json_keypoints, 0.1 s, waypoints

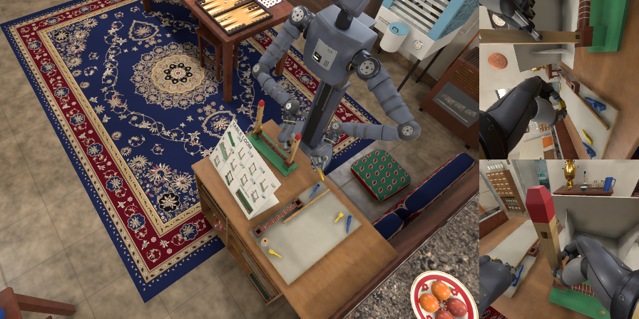R 476 219 178, 0 67 -74, 100 2 1, 2, tips 16 35 123, 16 59 124, 6 44 68, -10 40 60, -21 39 54. L 423 370 145, 34 67 -66, -90 44 -2, 5, tips 15 -33 124, 16 -63 125, 7 -44 66, -10 -41 59, -22 -41 53. Base. Camera 1243 646 1499, -34 -36 -87, -77 63 4
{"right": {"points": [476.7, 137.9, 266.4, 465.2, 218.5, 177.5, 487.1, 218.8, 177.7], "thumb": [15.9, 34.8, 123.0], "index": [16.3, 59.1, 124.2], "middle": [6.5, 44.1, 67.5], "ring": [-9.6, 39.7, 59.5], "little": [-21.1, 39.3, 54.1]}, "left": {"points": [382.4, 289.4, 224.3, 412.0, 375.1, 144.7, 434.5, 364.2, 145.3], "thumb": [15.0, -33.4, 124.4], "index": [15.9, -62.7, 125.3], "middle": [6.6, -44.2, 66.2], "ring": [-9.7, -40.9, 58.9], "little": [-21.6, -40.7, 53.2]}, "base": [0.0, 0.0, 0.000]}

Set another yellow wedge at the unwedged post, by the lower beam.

{"right": {"points": [478.0, 138.4, 263.8, 466.0, 218.6, 174.8, 486.0, 218.8, 174.5], "thumb": [20.3, 70.1, 103.2], "index": [23.5, 24.9, 103.3], "middle": [6.5, 44.0, 65.2], "ring": [-9.6, 40.8, 57.2], "little": [-21.0, 40.2, 52.7]}, "left": {"points": [344.3, 258.5, 213.3, 394.5, 333.8, 133.9, 410.1, 321.3, 134.4], "thumb": [15.7, -38.4, 123.2], "index": [16.4, -57.7, 124.1], "middle": [6.5, -44.2, 67.0], "ring": [-9.8, -41.0, 58.8], "little": [-21.2, -40.7, 53.9]}}
